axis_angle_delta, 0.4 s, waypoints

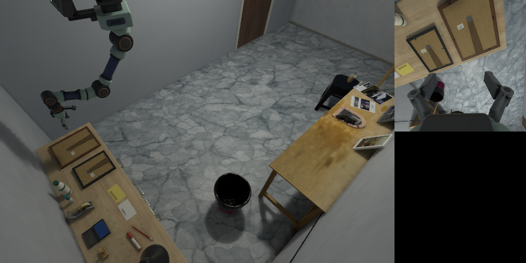R 502 167 1138, 0 0 -100, 0 -100 0, 96. Base. Camera 6 1364 2248, -21 -58 -79, -93 36 -1

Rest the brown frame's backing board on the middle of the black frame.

position: 0.0 0.1 0.0; rotation: -0.72 -0.63 0.28 0.1
base: 0.1 -0.3 -4.3
